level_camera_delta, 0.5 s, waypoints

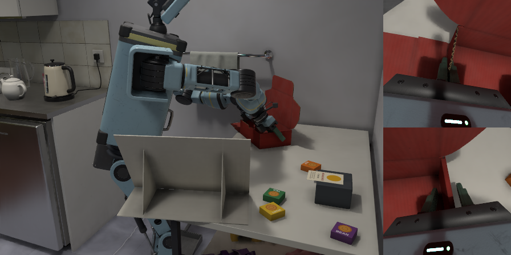R 393 597 1569, 64 76 -8, 24 -31 -92, 45. L 337 618 1796, 54 83 14, 24 1 -97, 2. Base. Camera 641, -1 32 95, 100 3 0

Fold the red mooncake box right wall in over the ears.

R497500501513507536497 L501502500501500499498 B500500500
